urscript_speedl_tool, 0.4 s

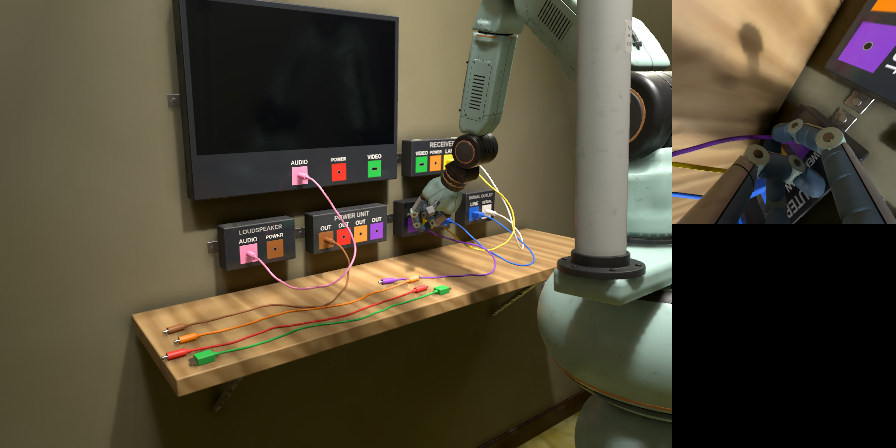R 209 279 1214, -35 78 52, -43 -62 66, 19, tips 0 28 102, 8 -9 138, -8 -9 138. Base. Camera 1171, 0 22 98, 100 1 0

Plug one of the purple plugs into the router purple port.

speedl(in_tool([-0.001, 0.037, 0.027, -0.20, -0.01, -0.01]), a=5)
rq_move(231)
set_thumb([0.000, 0.000, 0.000])
set_index([0.000, 0.001, 0.003])
set_middle([-0.003, 0.001, 0.002])
set_base([0.000, 0.000, 0.000])
